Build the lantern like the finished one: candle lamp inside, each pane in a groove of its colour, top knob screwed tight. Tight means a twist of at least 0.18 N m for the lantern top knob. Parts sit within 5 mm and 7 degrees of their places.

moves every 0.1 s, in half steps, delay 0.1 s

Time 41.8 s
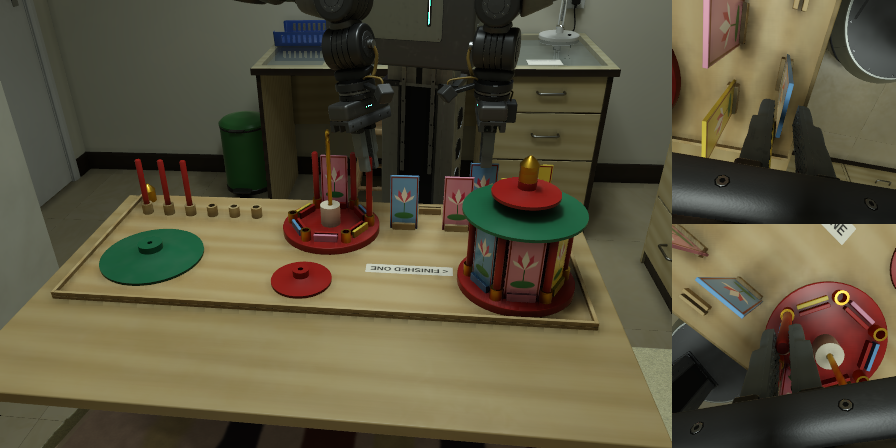C530 R510616502514598486431500428011e455537551 L566621515500600500514500599018e617522501

R500512500 L500512500
R500510500 L500512500
R500510502 L500512500
R500510502 L500512500
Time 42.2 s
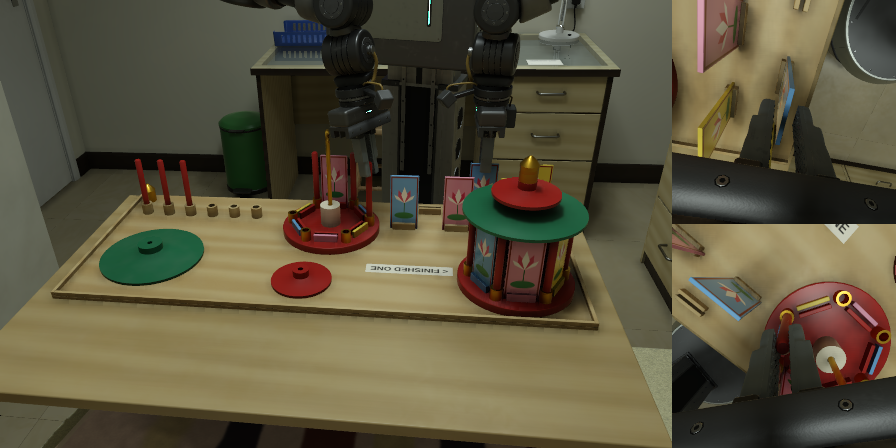C530 R510619502514598486431500428011e455538551 L566624515500600500514500599018e617524501

R500512502 L500512500
R500510500 L500510500
hold
hold
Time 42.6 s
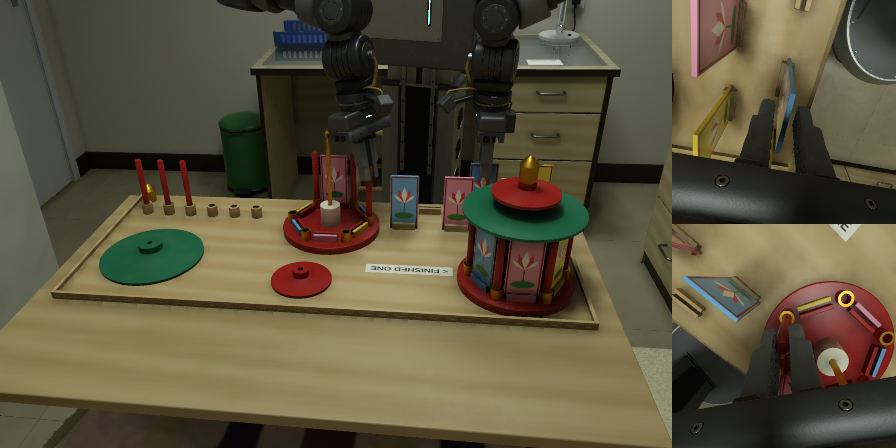C530 R510621502514598486431500428011e455540551 L566626515500600500514500599018e616526500

hold
R500500500500500500513 L500498502500500500482
hold
L500500500
hold
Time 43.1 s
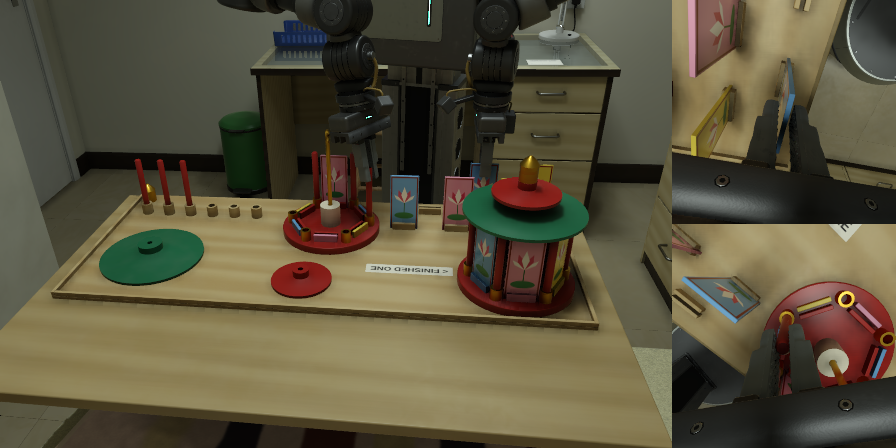C530 R510621502514598486431500428011e455540551 L566626515500600500514500599004e616526500

hold
hold
R500496500 L500498500
R500480500 L500482500
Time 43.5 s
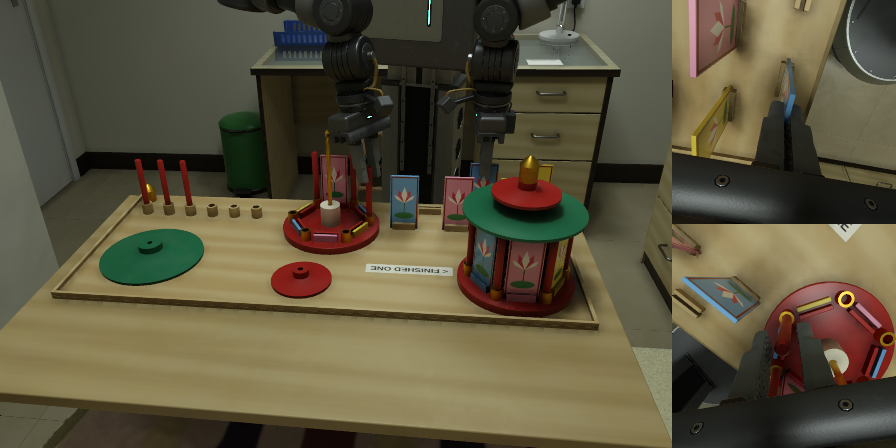C530 R510621502514598486431500428024e455540551 L566626515500600500514500599003e617526500

R498460502 L498460500
R491432509e494436511 L488436500500506500500
R481412518e483418520 L472424500500512500500
R465410533e462420529 L450428499500524500500
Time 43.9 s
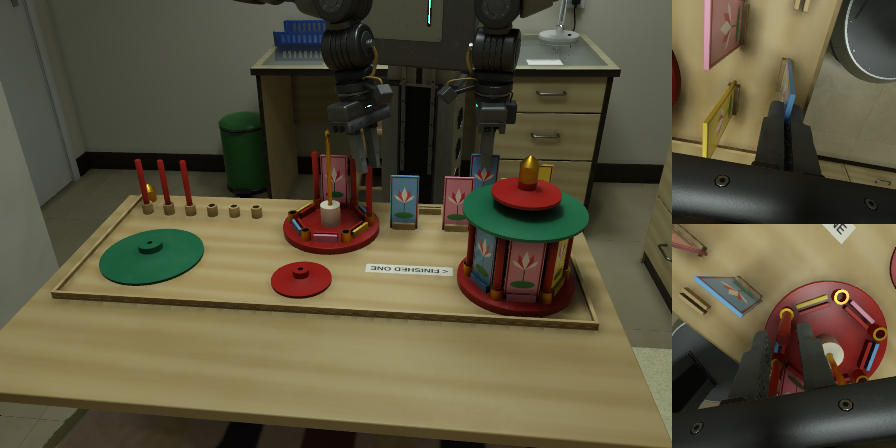C530 R509612503514598486431500428024e454529553 L565618514500600500517500599003e617518503

R447422545 L434440497500532500500
R430446553 L420450495500538500500e430456508
R419472555e419462547 L418454494500540500500
R413498558e414476550 L418454494500540500500
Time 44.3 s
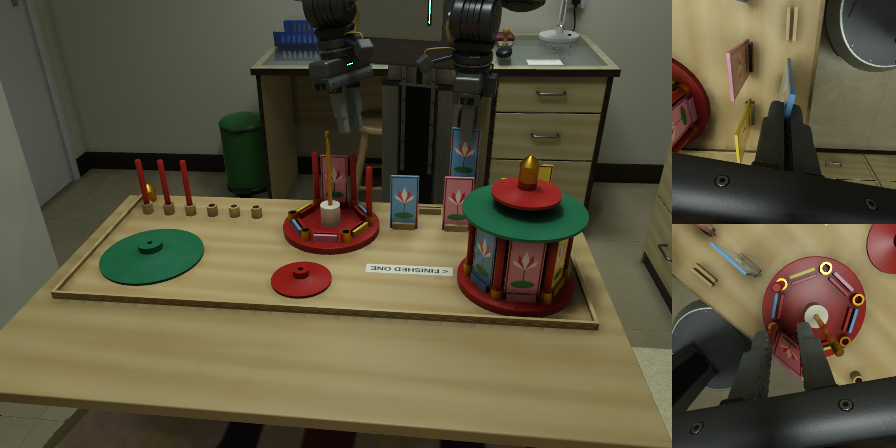C530 R501598510514598486431500428024e444521559 L554607514500600500535500594003e608511504

R407512558e410492554 L420454497500540500500
R404522553 L422454497500540500500
R397522546 L420454495500540500500
R394522537 L420454495500540502500
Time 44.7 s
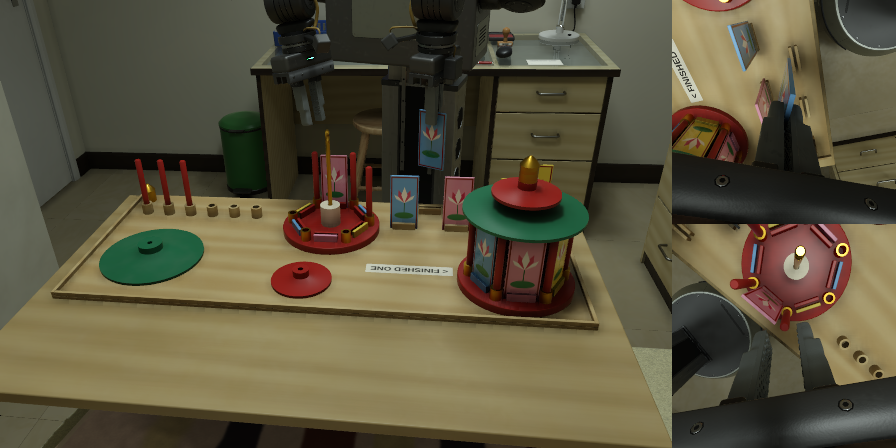C530 R483600522514598486431500428024e426519569 L538598513500600500559499581003e594504507

R393522531 L420454495500540502500
R394522523 L422454495498540502500
R391522517 L422456495498540500500e429470532
R389522511 L424462495500538500500e430474535
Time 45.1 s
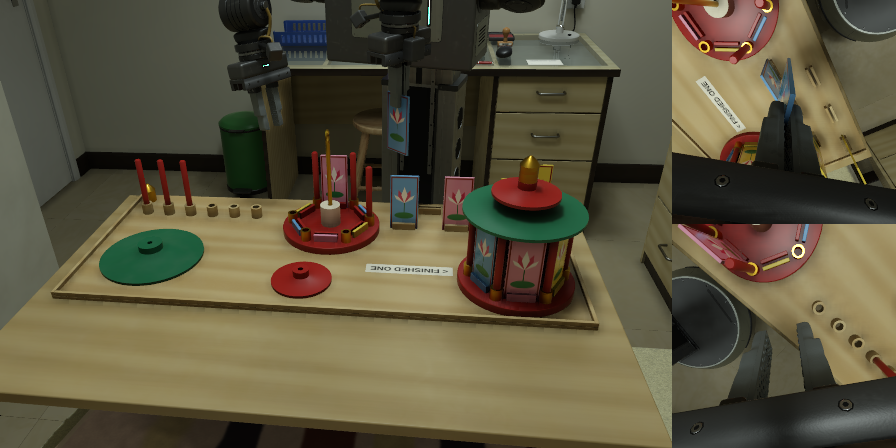C530 R459604528515598486431500428024e407524584 L520588512500600500581500558003e578497513

R389522502 L428472496500534500500
R387522496 L446510496500526500500
R393522489e475512531 L468550497500516502500
R395528483 L488590496500508502500
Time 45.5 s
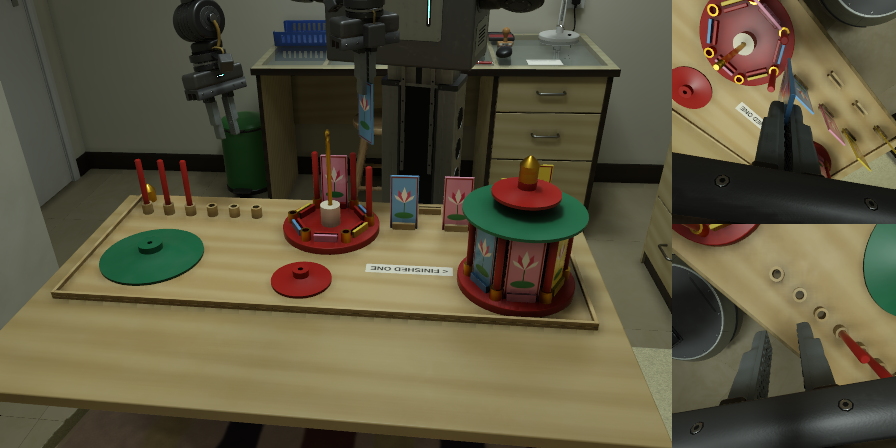C530 R437609529515598486431500428024e399528593 L507585512501600500592499540003e567498516

R408532479 L499606496
R430534484 L502616500500500500500
R455530490 L502610502e478568473
R478518495e498518498 L500590502e480554481
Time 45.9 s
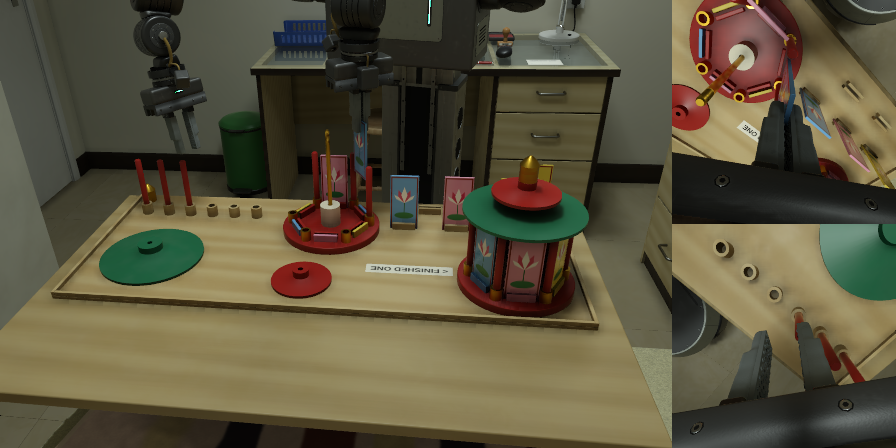C530 R420615526515598486431501428024e398531594 L506606511500600500592500538003e562512510

L502560500
L502530500
L502510500
hold
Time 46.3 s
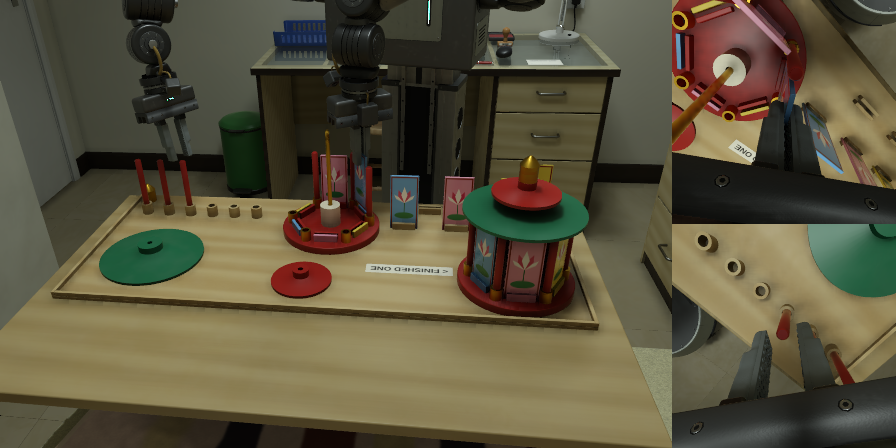C530 R418617525515598486431500428024e398533594 L506617511500600500592500538003e561517508

hold
hold
R500502500
R502506500 L500502500500502500500
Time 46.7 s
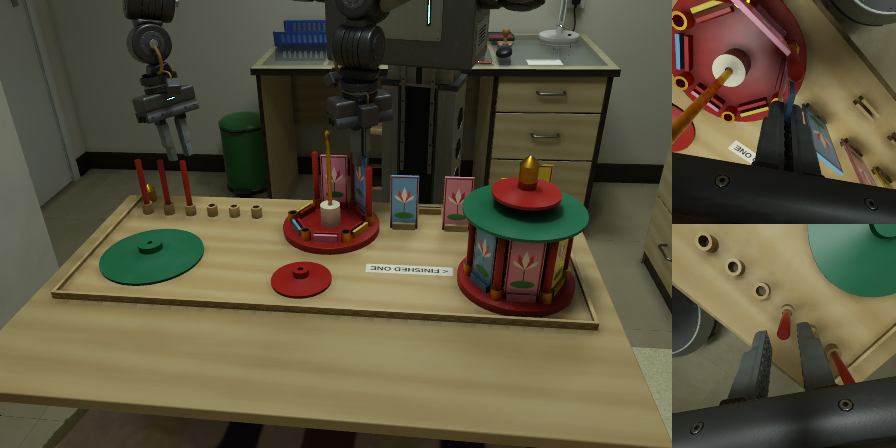C530 R418617525514598486431500428024e398533594 L506617511500600500592500538003e561517508

R502510500 L500504500
R502510500 L500508500
R500510500 L500508500
R500510500 L500510500
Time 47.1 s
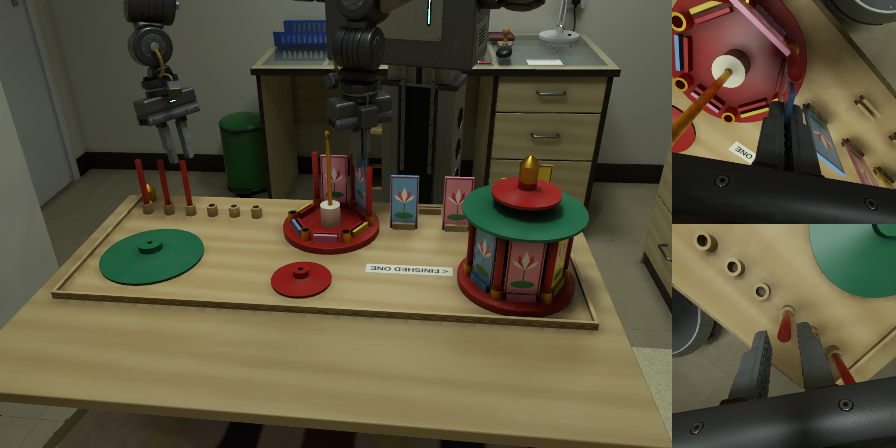C530 R419618525514598486431500428024e398534593 L506618511500600500593500537003e560518508

R500510500 L500510500
R500510500 L500510500
R500512500 L500508500
R500512500 L500508500
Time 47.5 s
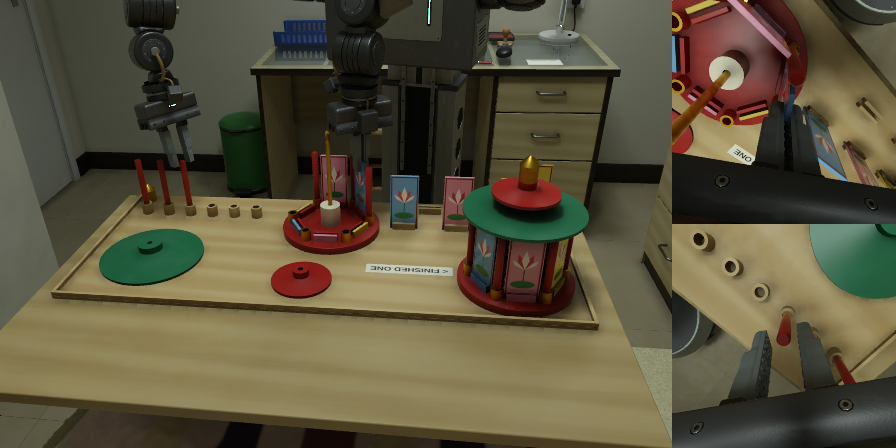C530 R419620525514598486431500428024e398535593 L506620511500600500593500537003e560519507

R500510500 L500508500
R500510500 L500508500
R500510502 L500508500
R500512502 L500510502
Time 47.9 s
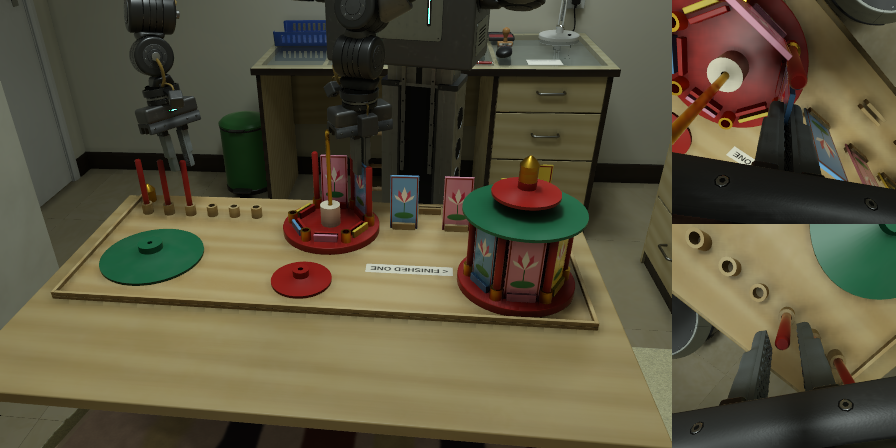C530 R419623525514598486431500428024e397537593 L506622511500600500593500537003e560521507

R500508500
R500500500 L500500500
hold
hold
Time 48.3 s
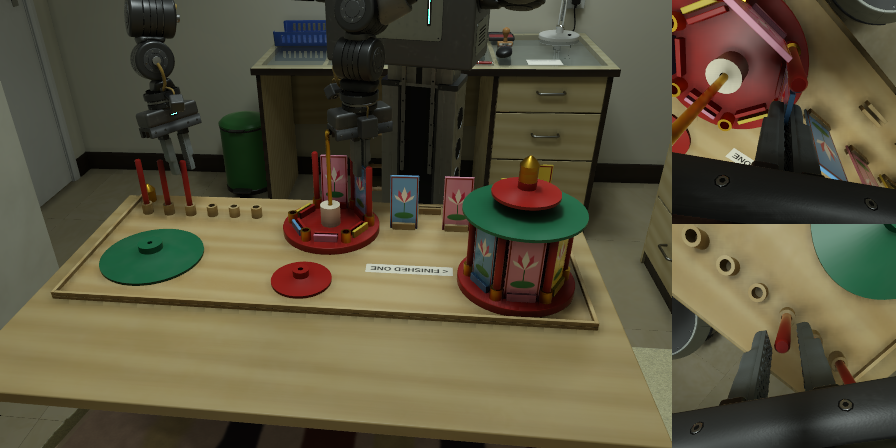C530 R418624525514598486431500428024e397537593 L506623511500600500593500537003e559521507

hold
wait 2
R500500500500500500476 L500500500500500500515
hold
hold
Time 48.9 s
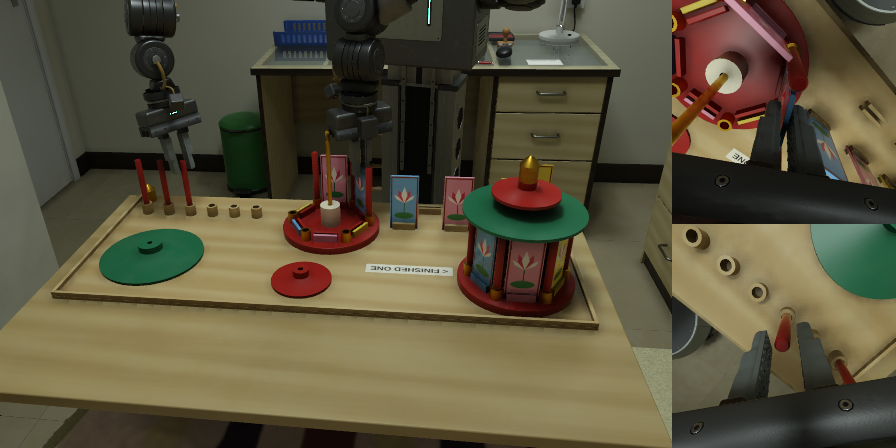C530 R418624525514598486431500428017e397537593 L506623511500600500593500537015e559521507

hold
R502498500
R502488500 L502488502
R502470500 L502468502
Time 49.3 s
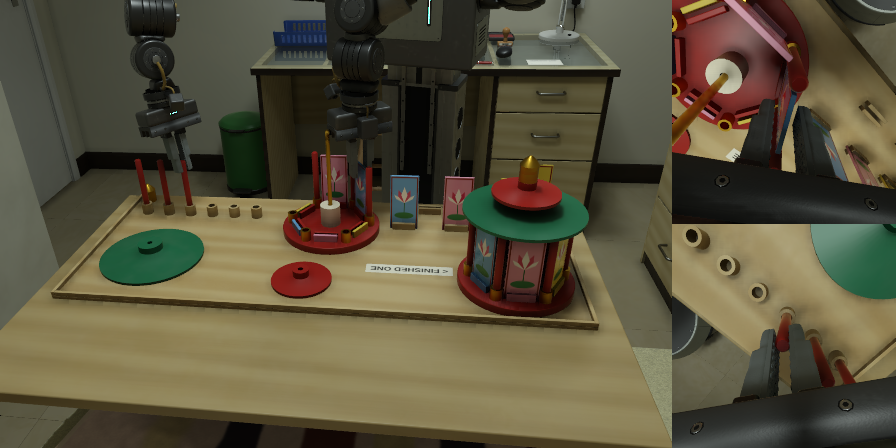C530 R418624525514598486431500428011e397537593 L506623511500600500593500537018e559521507

R502442498 L506442501498498500500
R508418499 L516424500498496500500
R527422492 L540434500500486500500
R555448484 L573462500500476500500
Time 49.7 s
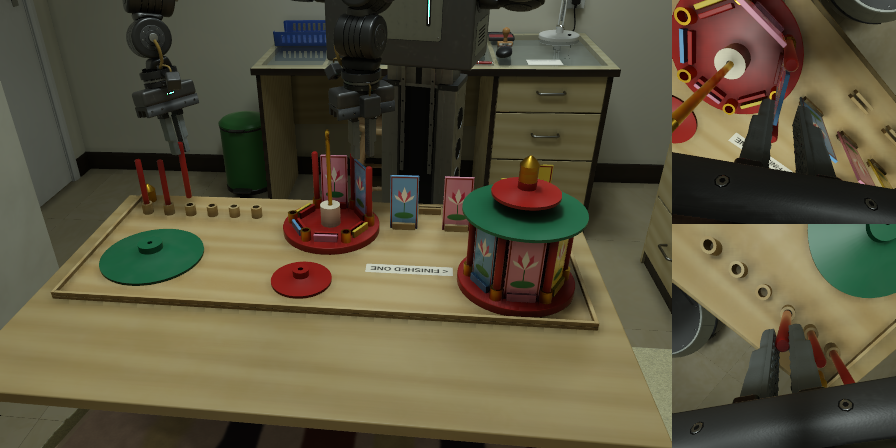C530 R419612525515598486430500428011e398532594 L508611511500600499592500539018e562514508

R583480473 L599492498500466500500e590486480
R600498466 L611508498502462500500e598496478
R608510465 L617514500502460500500e604504478
R610510465 L617514502502460500500e607510483
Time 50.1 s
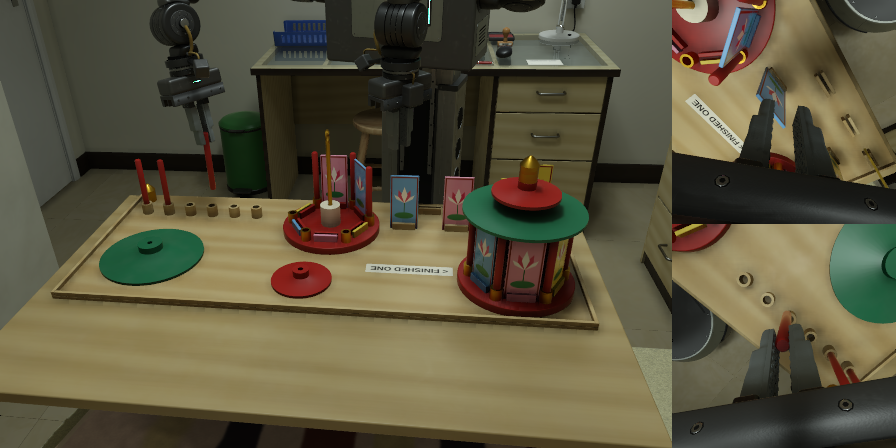C530 R436608520514598486431500428011e403528587 L527609511500600500580500559018e579510505

R610512467 L617514502500460498500e606510491
R608510467 L617514500500458498500e610514495
R606512466 L619514501500458498500e613514502
R602512466 L617514500500460500500e618516509
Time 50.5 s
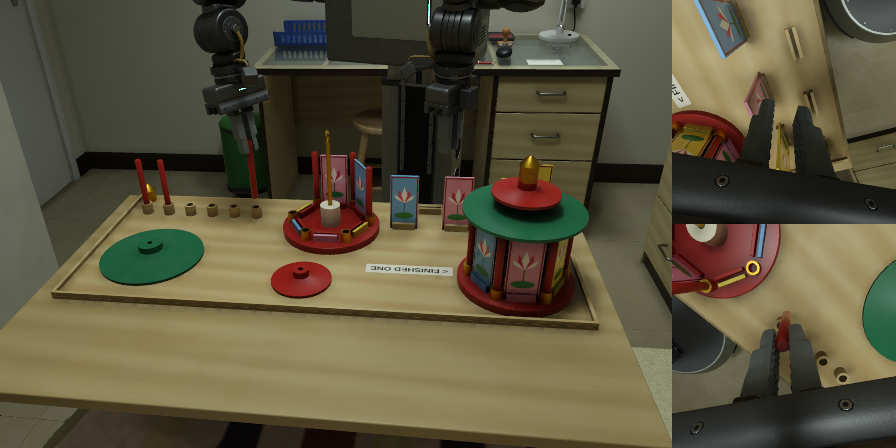C530 R457610513514598486431500428011e414529575 L551612511500600500561500580018e601513502

R587516474 L617512502500460500500e619518517
R559516482 L617514502500458500500e622522525
R529512492 L613514502500460498500e621538529
R508506497 L607516501500460498500e620550535
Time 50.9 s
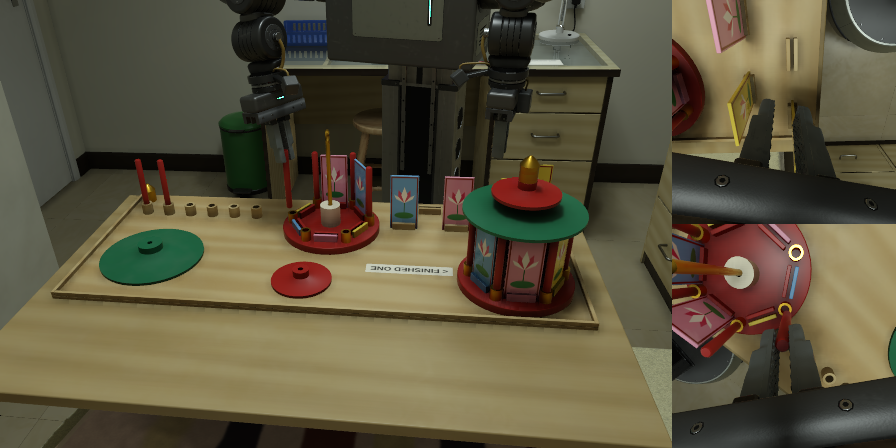C530 R472613508514598486431500428011e425531565 L574615511499600500536500593018e625516505

L589516500500466498500
L564518501500474500500
R500500500 L534514501500486500500
hold
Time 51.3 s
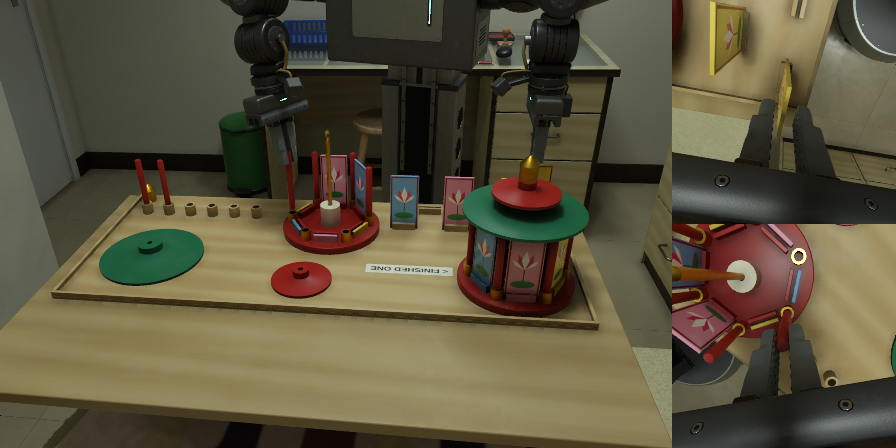C530 R473613508514598486431500428011e426532565 L590618511499600500515500599018e645525512

hold
L498500500
hold
hold
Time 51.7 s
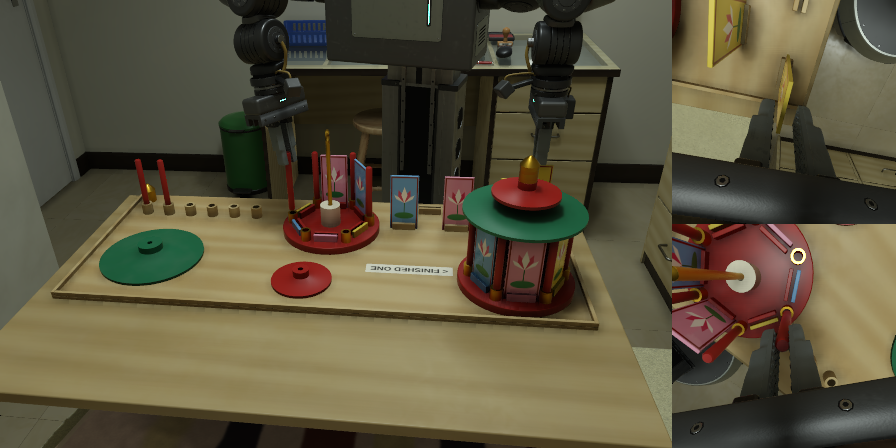C530 R473614508514598486431500428011e426532565 L591619511500600500514500599018e647526513

R500502500 L500504500
R498504500 L500508500
R498508500 L500510500500498500500
R500510500 L500510500
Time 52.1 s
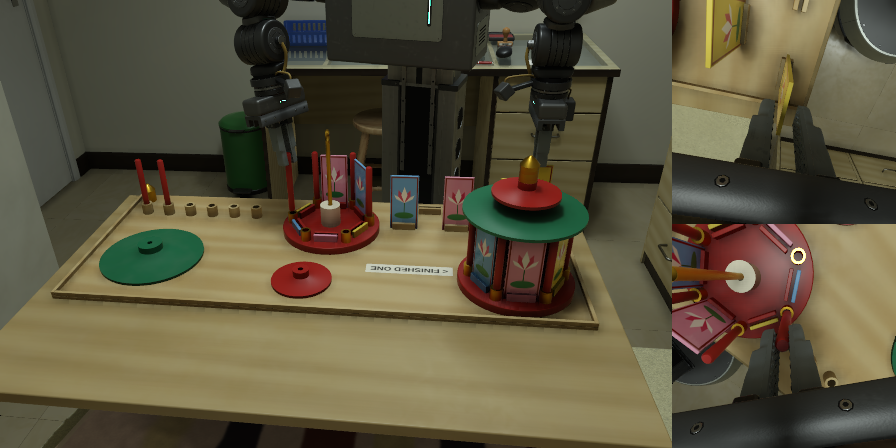C530 R473614508514598486431500428011e426532564 L591620511500600500514500599018e646527512

R500510500 L500510500
R500510500 L500510500
R500510500 L500510500
R500512500 L500512500
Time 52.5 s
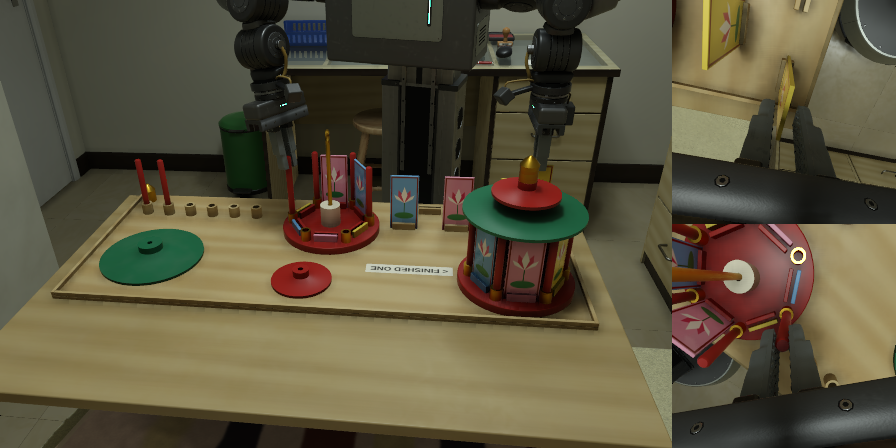C530 R473616508514598486431500428011e426533564 L591622511500600500514500599018e646528512

R500510500 L500512500
R500510500 L500510500
R500510502 L500510500
R500512502 L500510500
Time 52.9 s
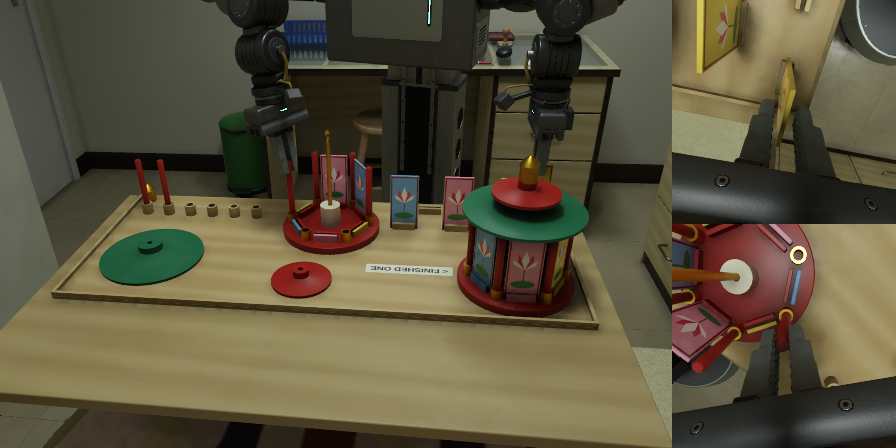C530 R473618507514598486431500428011e426535564 L591624511500600500514500599018e646529511

R498510500 L500510500
R498510500 L500510500
hold
hold
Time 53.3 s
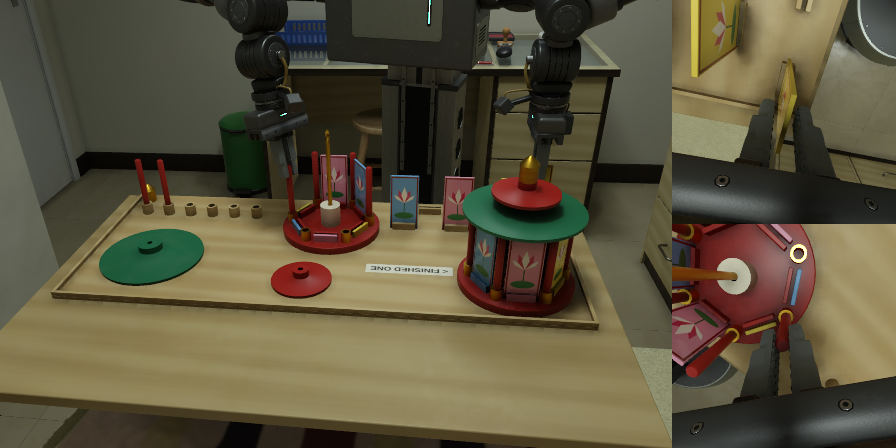C530 R473620508515598486431500428011e426536564 L591627511500600500513500599018e645531511

hold
R500502500500500500513 L498500500500500500482
hold
hold
hold
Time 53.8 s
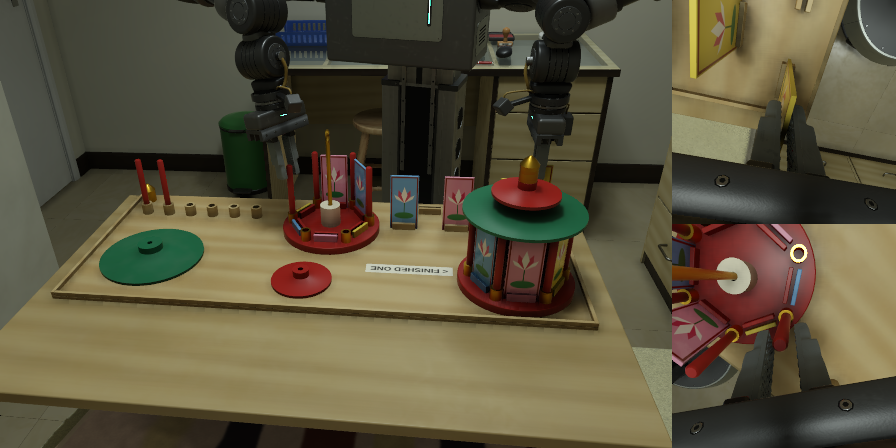C530 R473621508515598486431500428024e426537564 L591627511500600500513500599003e645531511

R500494500 L500494500
R500478500 L500474500
R498458502 L496452501
R492438503 L482430501500496500500
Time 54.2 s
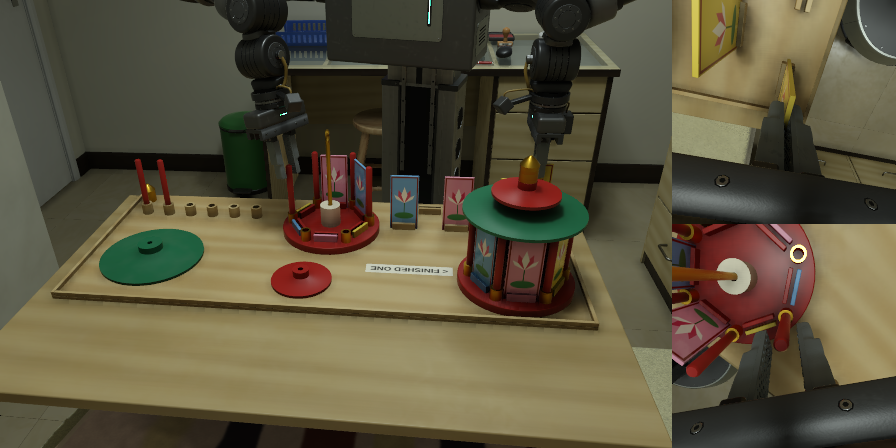C530 R473618507515598486431500428024e426534564 L591624511500600501514499599003e646529512

R479430507 L459422502500490500500e466438499
R449450515 L427432504500480500500e428432484
R422480523 L398450504500474498500
R399506528 L382462504500470498500
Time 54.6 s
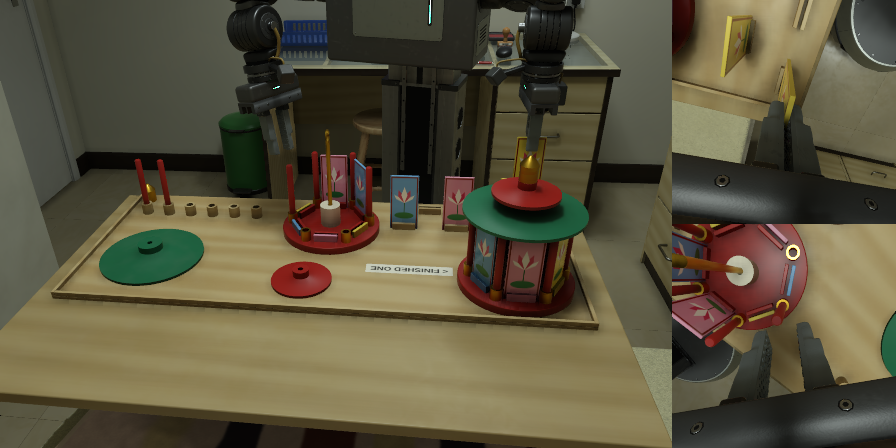C530 R469607509514598486431500428024e423528568 L584611511499600500507500600003e640519511

R393512529 L378464503500468500500
R393516531 L382466506500468502500
R399514532e448502553 L386466506500468502500e390464493
R399514532 L386466504500468502500e389468498
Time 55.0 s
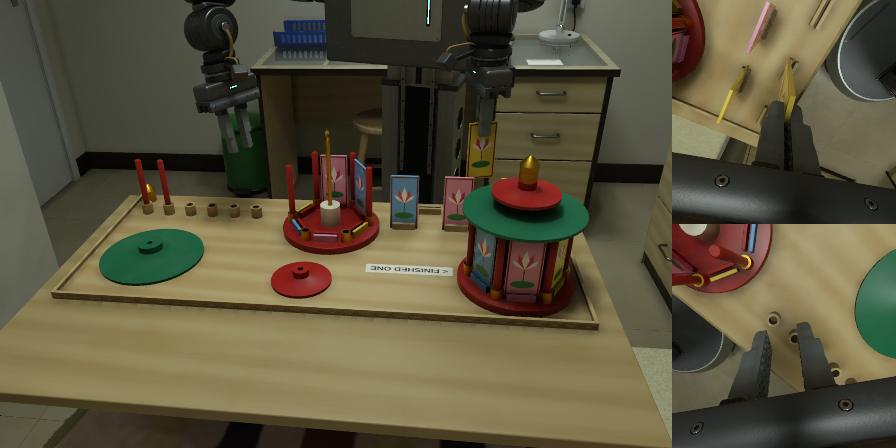C530 R446609515515598486431500428024e408529581 L557603512500600500483500599003e610509505

R395514532 L385464502500468500500e392470505
R393516529 L382464504500470500500e396476509
R393516529 L382466504500470502500e397480516
R399516530 L384466504500470502500e398484520
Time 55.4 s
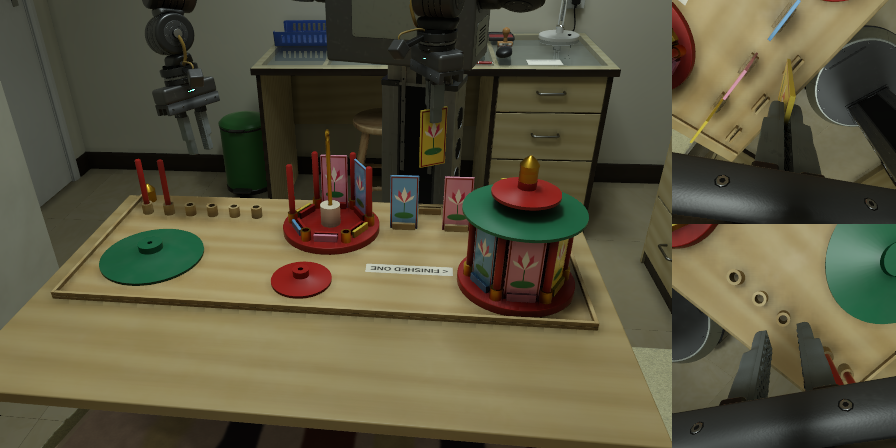C530 R425613521515598486431501428024e400531591 L534596513501600500462500593003e589503507

R407516529 L384464504500468502500e398486524
R432518521 L384464506500468500500e397490530
R456518512 L384466504500468500500e398492536
R481512505 L384466504500470500500e397496542
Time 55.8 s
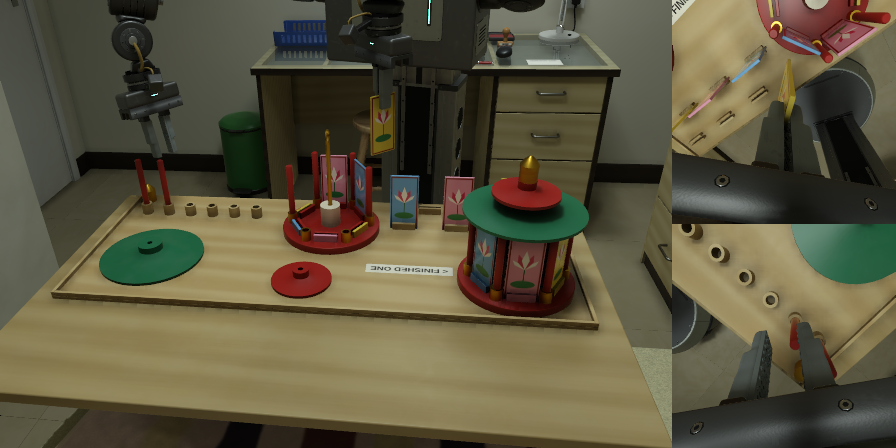C530 R408616526515598486431500428024e396533596 L511589514501600500443500582003e568501513

L385464502500470502500e396496550
R502498500500500502500 L386466504500470502500
R502498500 L393478503498470502500
L417510502498476500500
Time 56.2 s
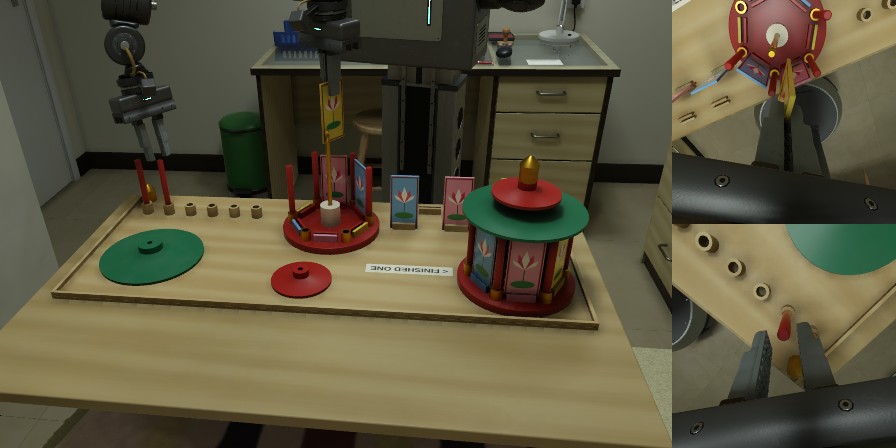C530 R407617527515598486431500428024e396533597 L491583515500600501429500570003e552501521

L445550500498486500500
L476588499500494502500
L494610497500498502500
L502620498e492570469
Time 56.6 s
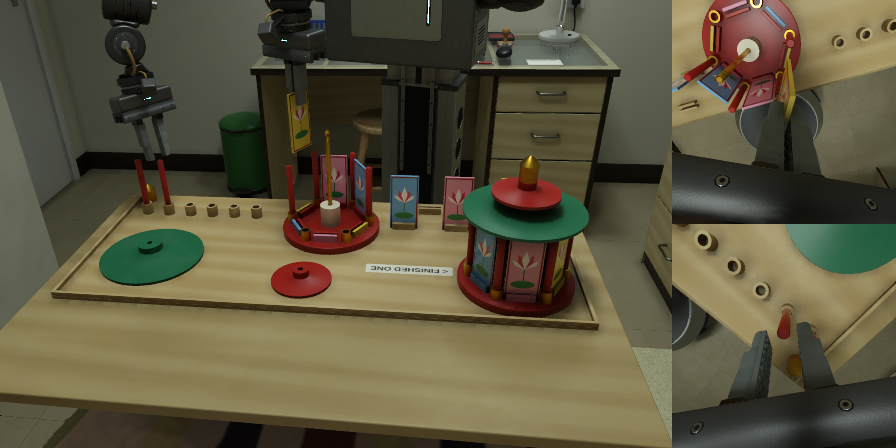C530 R407617527514598486431500428024e396533597 L478594515500600500421500561003e539513523

L502616500
L500594502
L500568502e497558481
L500534500e500538488
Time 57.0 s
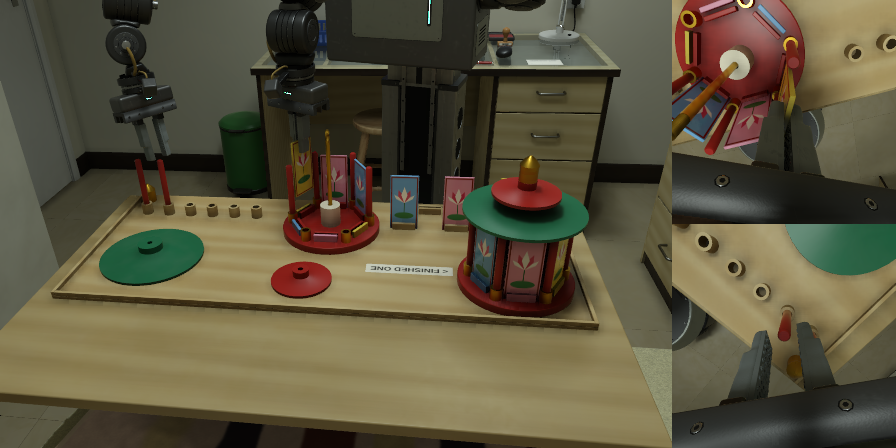C530 R407617527514598486431500428024e396533596 L479613515500600500421500561003e537523520

hold
hold
hold
hold
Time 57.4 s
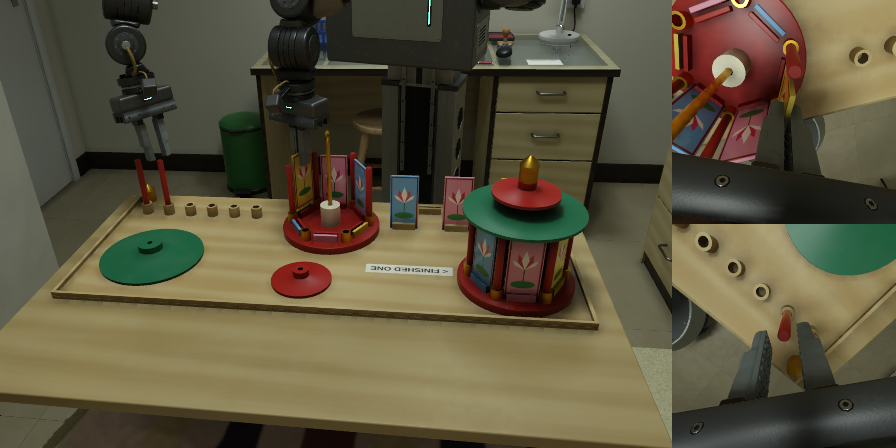C530 R407617527514598486431500428024e396533597 L479618515500600500421500561003e537528519

hold
hold
R502504500 L502502500
R500508502 L500504500
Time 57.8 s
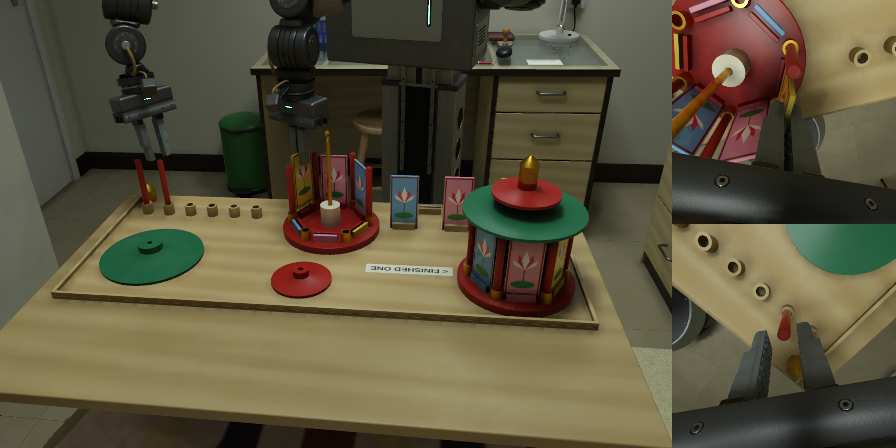C530 R407617527514598486431500428024e396533597 L478618515500600500421500561003e537528519

R500512502 L500506500
R500512500 L500508498
R500510500 L500508500
R500510500 L500508500
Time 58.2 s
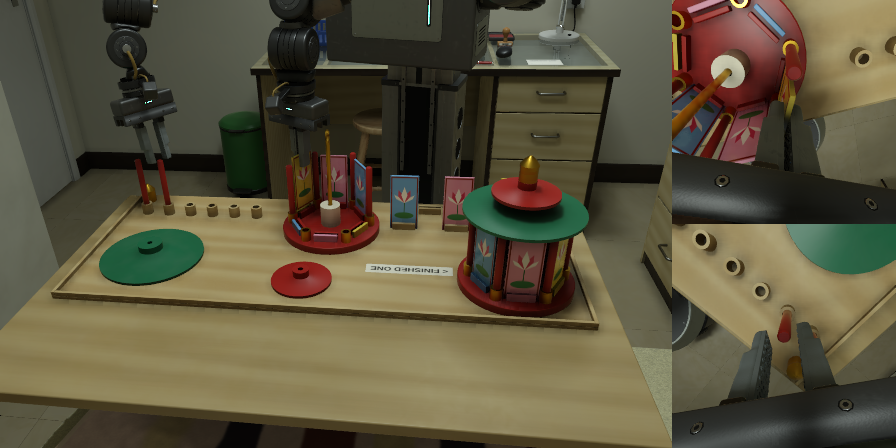C530 R407619527514598486431500428024e396534596 L479619515500600500421500561003e537529519

R500510500 L500508500
R502512500 L502508500
R502510500 L502508500
R502510500 L502510500
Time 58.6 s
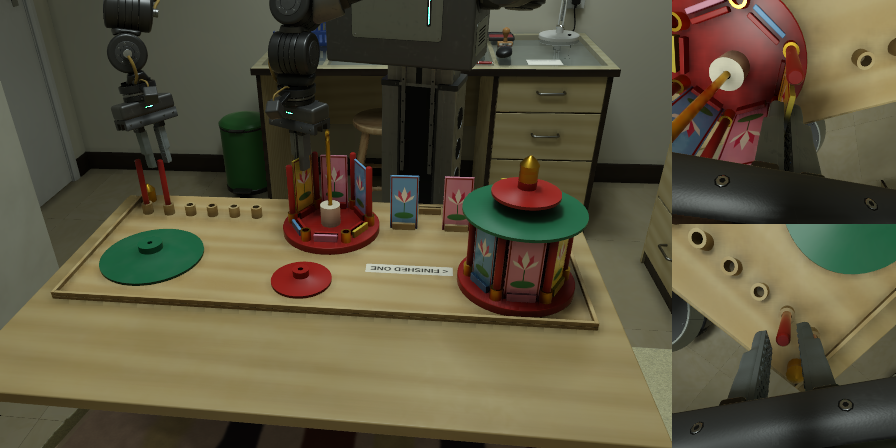C530 R407621527514598486431500428024e396535596 L478620515500600500421500561003e537530519

R500510500 L500510500
R500510500 L500508502
R500510500 L500508500
R500510500 L500508500
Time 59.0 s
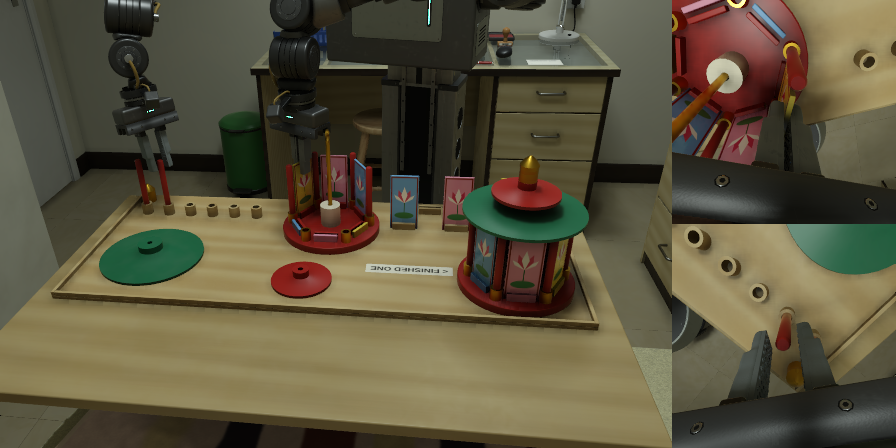C530 R407623527514598486431500428024e396537596 L479622515500600500421500561003e536531518

hold
hold
hold
hold
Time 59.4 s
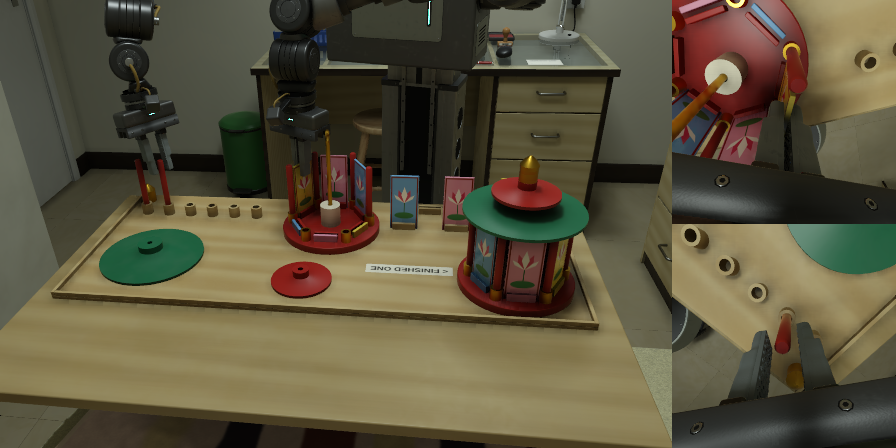C530 R407624527514598486431500428024e396538596 L479623515500600500421500561003e536532518

R500500500500500500476 L500502500502500500515
hold
hold
hold
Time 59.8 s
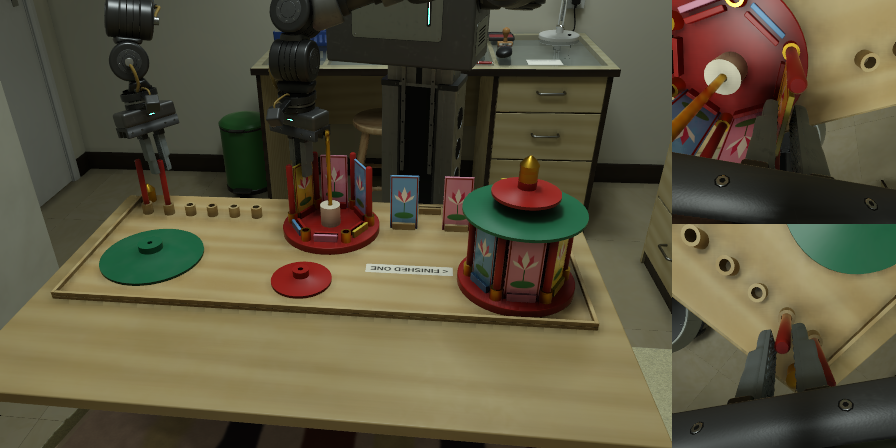C530 R407624527514598486431500428011e396538596 L478624515500600501421500561018e536532518

hold
hold
R502490500 L502488500
R502472500 L502470500
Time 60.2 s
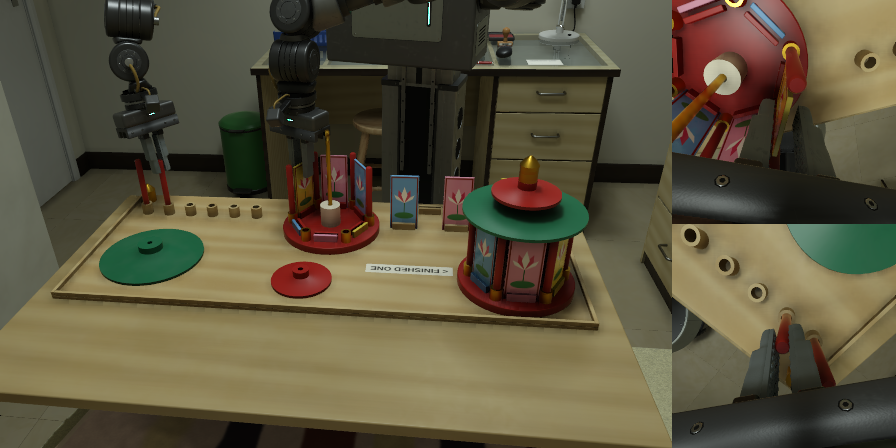C530 R407624527514598486431500428011e396538596 L478624515500600501421500561018e536532518

R502444498 L508446501500502500500
R504422499 L520430503500506500500
R522418489 L546434504500514500500e547440484
R546442474 L578460505500524500500
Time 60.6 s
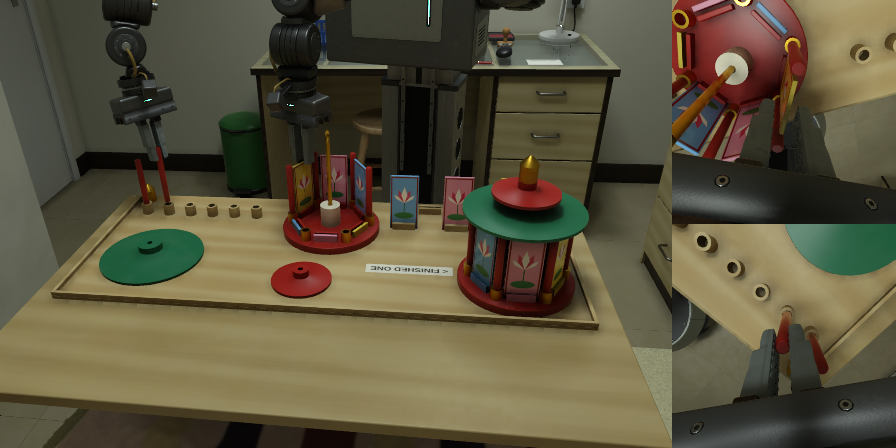C530 R407615527514598486431500428011e396532597 L480615515500600501422500563018e539526518

R571470457 L606486505500530500500
R586494446 L619500501500534500500
R595504441 L622506497500534500500
R597508443 L620506495500534500500e604486464
